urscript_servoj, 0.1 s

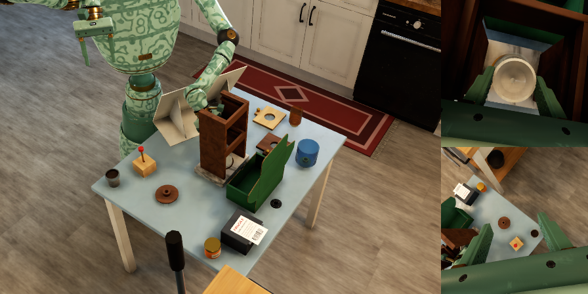R joints 130 42 -105 102 -121 98 -143, 528 -219 628, 53 -7 -84, -14 -99 0, 67. L joints 55 20 -88 73 49 -86 125, 541 170 148, 47 28 -84, 52 -85 0, 58. Torso joints 447. Base. Camera 1701 -325 1402, -64 28 -72, 39 92 1
servoj([2.2759, 0.7362, -1.8365, 1.7798, -2.1052, 1.7058, -2.5013]) # right
rq_move(99) # right
servoj([0.9665, 0.3521, -1.5273, 1.2683, 0.8520, -1.5096, 2.1885]) # left
rq_move(121) # left
set_torso([0.447])
set_base([0.000, 0.000, 0.0000])

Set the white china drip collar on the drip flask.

servoj([0.9705, 0.3488, -1.5256, 1.2472, 0.8499, -1.4898, 2.1705]) # left
rq_move(144) # left
